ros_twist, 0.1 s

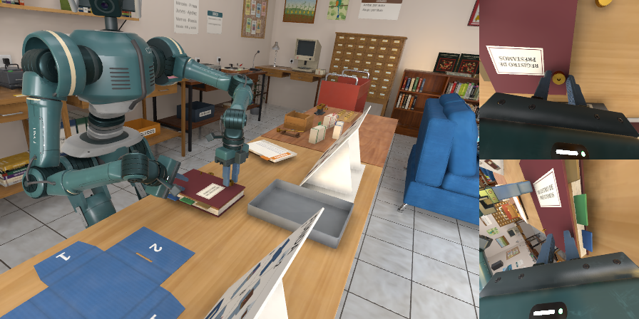R 372 -63 58, 0 83 -56, -1 -56 -83, 20. L 473 61 51, 0 0 -100, 19 98 0, 31. Base. Camera 893 -672 493, -43 81 -40, 86 50 8

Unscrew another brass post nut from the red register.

right_twist: {linear: {x: 0.000, y: 0.000, z: 0.000}, angular: {x: 0.00, y: 0.00, z: 0.00}}
right_gripper: {position: 0.020}
left_twist: {linear: {x: 0.004, y: 0.001, z: 0.003}, angular: {x: 0.00, y: 0.00, z: -1.90}}
left_gripper: {position: 0.020}
cmd_vel: {linear: {x: 0.000, y: 0.000}, angular: {z: 0.00}}
